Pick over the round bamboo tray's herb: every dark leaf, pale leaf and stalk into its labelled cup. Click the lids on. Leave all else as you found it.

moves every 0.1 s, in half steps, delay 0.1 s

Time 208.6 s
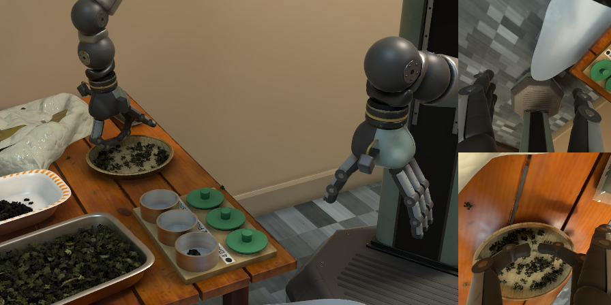C527 R434674597509599511561486578010t500485629i523599632m500512630r477599632e466548625 L554638475500600500415500553126t500576645i523426647m500426647r477426647e626611522

R496508504t500502500m500498500
R494506503t500499502m500504503
R494504503
R496504501r500502498
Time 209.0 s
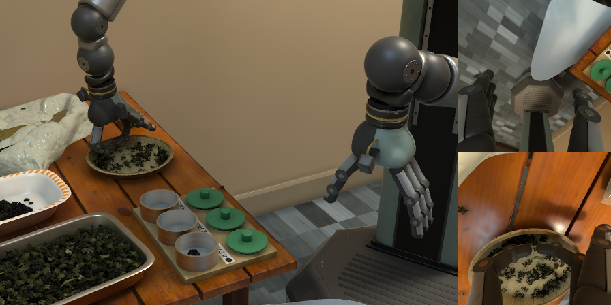C527 R433676597509599511561486578006t500487628i523598633m500510629r477601630e466550623 L554637475500600500415500553126t500576645i523426647m500426647r477426647e626611522

R497504503
R497506503
hold
R500502503
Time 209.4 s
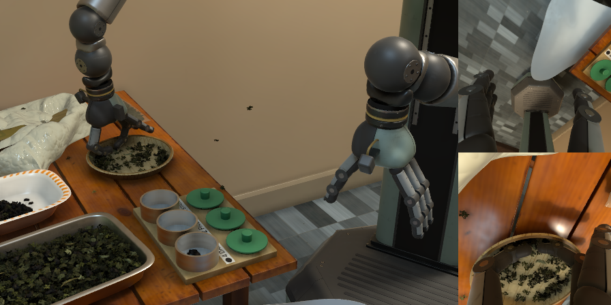C527 R432678598509599511561486578007t500487628i523598633m500512630r477601631e466551622 L554638475500600500415500553126t500576645i523426647m500426647r477426647e626611522

hold
Rt500498502
hold
R500502503
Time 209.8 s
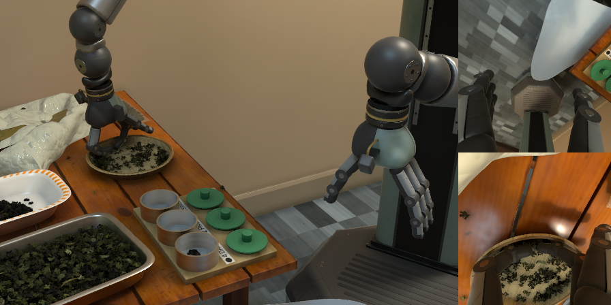C527 R432678598508599510561487578007t500488628i523598633m500512630r477601631e466551622 L554638475500600500415500553126t500576645i523426647m500426647r477426647e626611522

R499504501t500497503
hold
Rt500496504
hold
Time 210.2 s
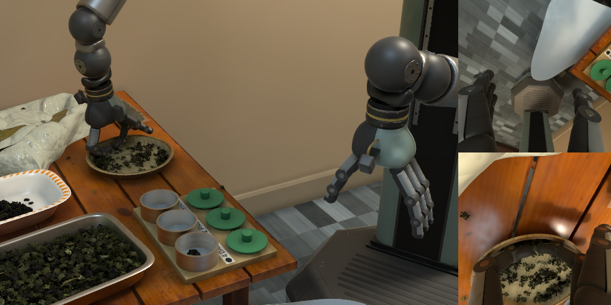C527 R431678597508599510561487578006t500488627i523598633m500512630r477601631e466551622 L554637475500600500415500553126t500576645i523426647m500426647r477426647e626611522

Rt500495504
Rt500495505
Rt500500503i500504496m500497500r500502498
Rt500503502m500495500
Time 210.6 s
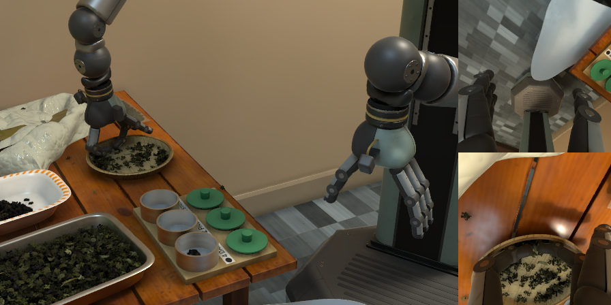C527 R431678598508599510561487578006t500488627i523598633m500512630r477601631e466551622 L554638475500600500415500553126t500576645i523426647m500426647r477426647e626611522

hold
Rt500499501m500499499r500502498
R504504504t500501500i500503498m500495497r500500499
Ri500499501m500494496r500497503
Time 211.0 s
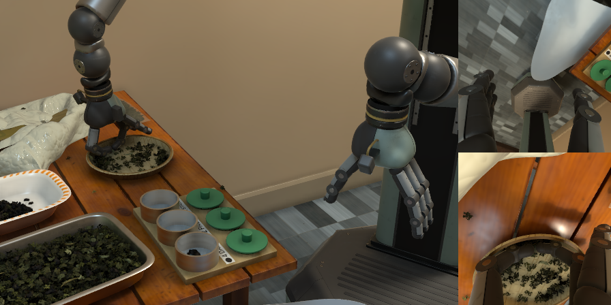C527 R431678597508599510561487578002t500490628i523598633m500510631r477601631e466551622 L554638475500600500415500553126t500576645i523426647m500426647r477426647e626611522

Rt500502500i500497503m500494497r500495504
Ri500494504r500495504
Ri500495504r500495503
Ri500495504r500495503
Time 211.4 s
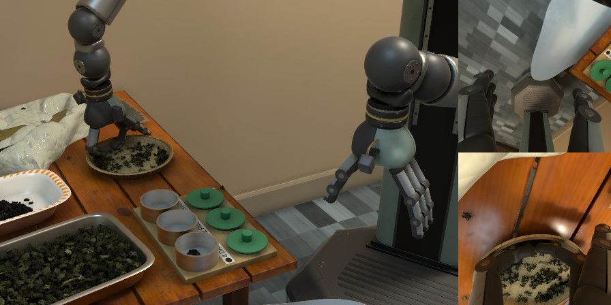C527 R431678597508599510561487578002t500490627i523595635m500509630r477596635e466552622 L554637475500600500415500553126t500576645i523426647m500426647r477426647e626611522

Ri500494504r500496503
Ri500497502r500493504
hold
Ri500499501r500495503
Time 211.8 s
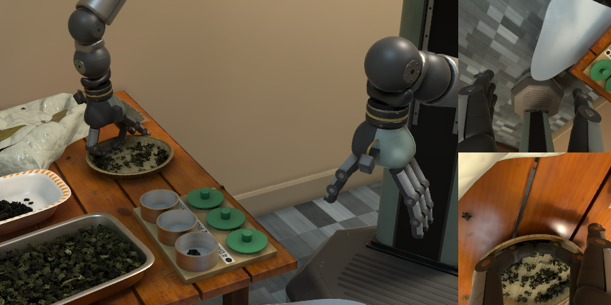C527 R431678597508599510561487578002t500490627i523589640m500509630r477593637e466552622 L554638475500600500415500553126t500576645i523426647m500426647r477426647e626611522

Ri500498501r500493504
hold
Ri500501499
Ri500499500r500493504
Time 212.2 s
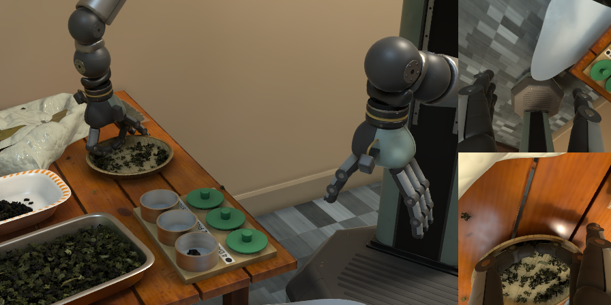C527 R431678598508599511561486578002t500490627i523588641m500509630r477590639e466552622 L554638475500600500415500553126t500576645i523426647m500426647r477426647e626611522

R503498500i500498501
R503490500
R503476500i500496502r500494504
R501460501
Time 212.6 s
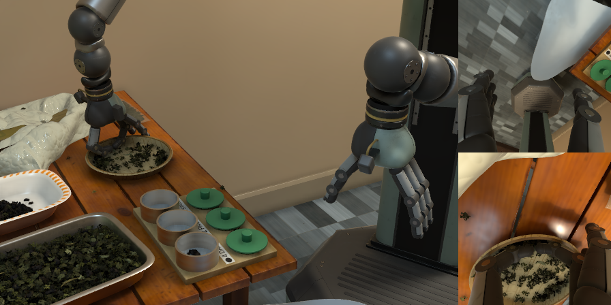C527 R431677598509599511561486578002t500490628i523587641m500509630r477586641e466551622 L554638475500600500415500553126t500576645i523426647m500426647r477426647e626611522

R501442501
R503436500
R503456500
hold
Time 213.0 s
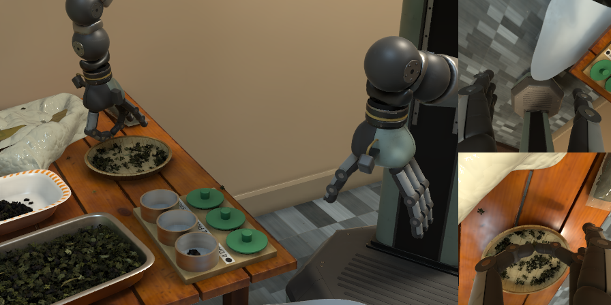C527 R431666598508599511561486578002t500490628i523584642m500509630r477583643e466544628 L554637475500600500415500553126t500576645i523426647m500426647r477426647e626611522

hold
hold
hold
R504496496
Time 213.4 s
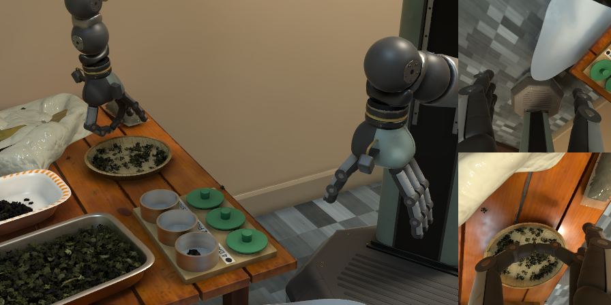C527 R431665598509599511561486578002t500490628i523583642m500509631r477583643e466543628 L554638475500600500415500553126t500576645i523426647m500426647r477426647e626611522

R517494469500496500500
R533490437500490500500
R546488410501486499500e491510462
R554488395501484499500e489514449
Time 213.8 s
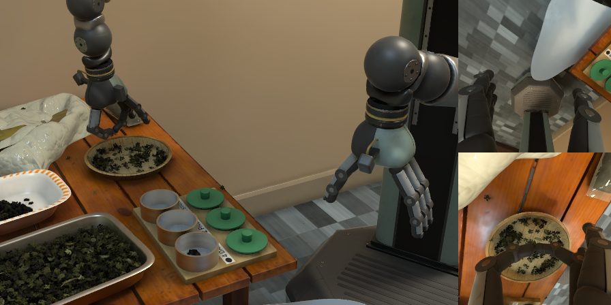C527 R435664591508599511559486580002t500490628i523583642m500509631r477583643e465544627 L554637475500600500415500553126t500576645i523426647m500426647r477426647e626611522

R558488385500484500500e488522436
R558492388500484500500e491524431
R559496386500484500500
R556498389500484500500
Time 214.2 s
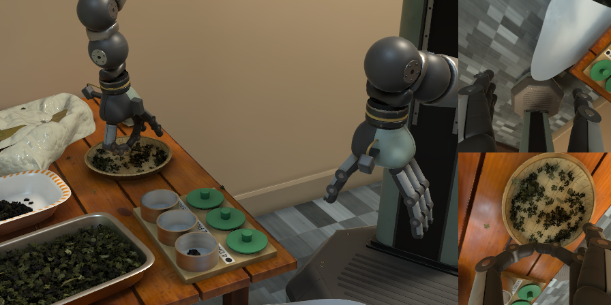C527 R446662567507599512549486586002t500490628i523583642m500509631r477583643e463548614 L554637475500600500415500553126t500576645i523426647m500426647r477426647e626611522

R559500386500482500500
R556500389501484501500
R558500388501484499500
R558502388500484500500
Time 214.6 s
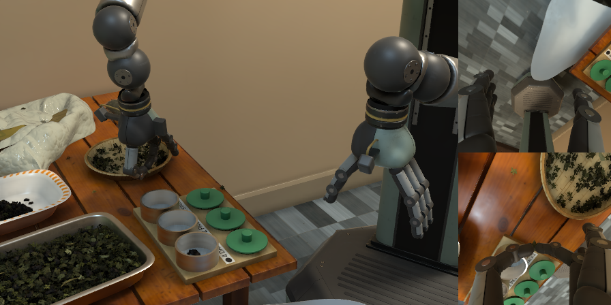C527 R459662543506599514538485591002t500490628i523583642m500509631r477583643e463554596 L554638475500600500415500553126t500576645i523426647m500426647r477426647e626611522

R558506388500484500500
R556510392500484500500
R548512409500486500500
R536512434501488501500
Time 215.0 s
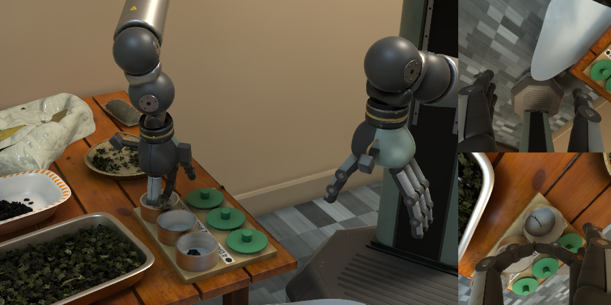C527 R471664519505599515526485595002t500490628i523583642m500509631r477583643e470559573 L554638475500600500415500553126t500576645i523426647m500426647r477426647e626611522

R519506465
hold
hold
hold
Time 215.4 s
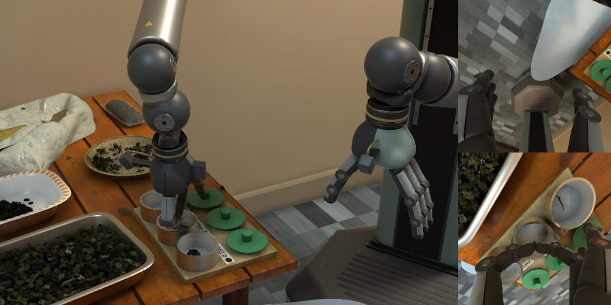C527 R475666509503599516521484596002t500490628i523583642m500509631r477583643e475561563 L554638475500600500415500553126t500576645i523426647m500426647r477426647e626611522

Rt500502499i500499501m500496498
Rt500501500i500499500m500499500
Rt500499500i500500499m500501500
Ri500501500
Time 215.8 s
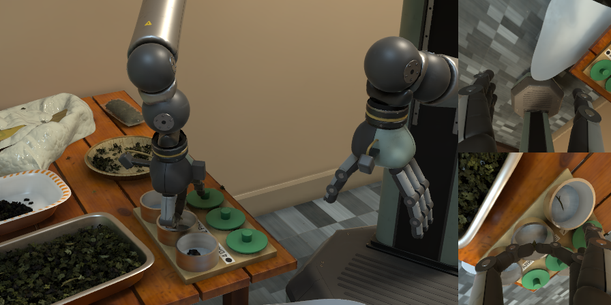C527 R475666509503599516521484596002t500490628i523583643m500509631r477583643e475561563 L554638475500600500415500553126t500576645i523426647m500426647r477426647e626611522

Rt500498500m500501500
R500498506t500497500i500505498m500503500r500505497
R488492537497494500500t500495500i500510493m500505500r500512492
R472484572496488501500i500514490m500505500r500515490
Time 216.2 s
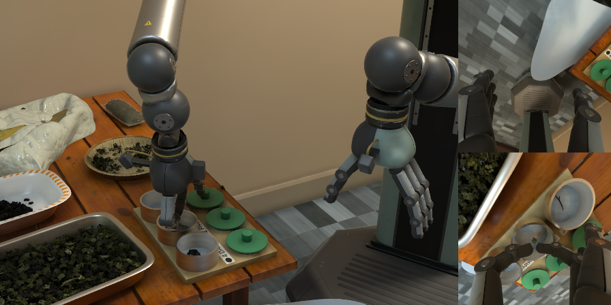C527 R475666510503599516521484596004t500488629i523585642m500510631r477583643e474561563 L554638475500600500415500553126t500576645i523426647m500426647r477426647e626611522

R461484603494484500500r500513491
R455488620494482500500i500509493r500510493
R452492625494482500500i500506495r500506495
R452494623494482500500
